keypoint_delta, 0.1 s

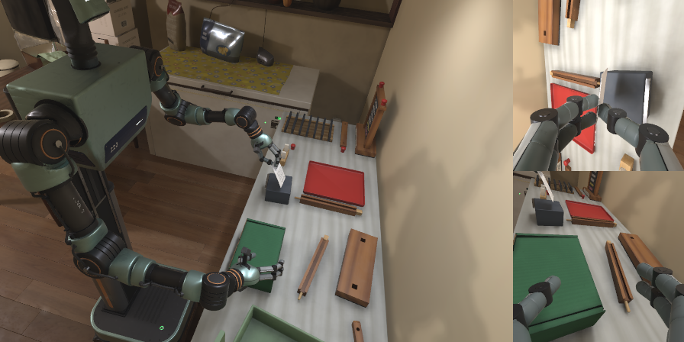R 94 836 542, 61 42 67, 79 -31 -53, 89, tips 0 -54 146, 12 52 147, -12 52 147. L 138 807 1001, 57 80 -18, -78 60 20, 0, tips 0 7 145, 12 -7 146, -12 -9 146. Base. Camera 1831, 5 65 76, 100 -8 0

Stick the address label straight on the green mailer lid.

R500500500496501502503498497t500499500i500500500m500500500 L494503475497489459494487454t500499499i500501499m500501500 B500500500
